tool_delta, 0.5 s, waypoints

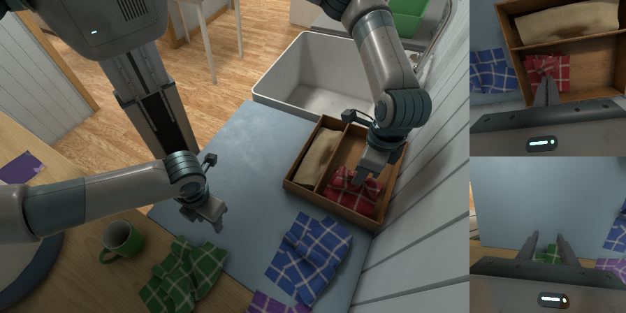R -135 623 233, 0 100 0, 83 0 -55, 49. L 276 591 325, 0 100 0, 56 0 83, 3. Base. Camera 669, -9 81 59, 99 11 0

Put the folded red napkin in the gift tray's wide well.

R500500500501500501500 L497531536500501500502 B500500500
